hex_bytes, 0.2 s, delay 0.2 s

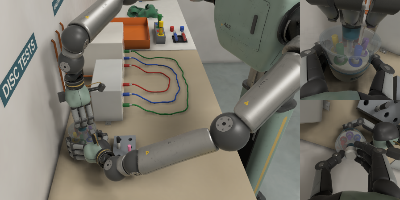R -230 659 726, -1 100 -1, 49 0 -87, 27, tips 0 -21 144, 23 19 146, 0 24 147, -23 18 146. L -229 751 724, -59 25 77, 80 1 60, 94, tips 0 54 145, 23 -55 147, 0 -58 147, -23 -59 147. Base. Camera 790, 1 62 79, 100 -2 0

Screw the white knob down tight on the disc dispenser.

80C8067FA7FA803D32E7E8008008008007EE7FF8007EF7FE8008008008008008008008008005E3800800800800800800800800800800800800800800800
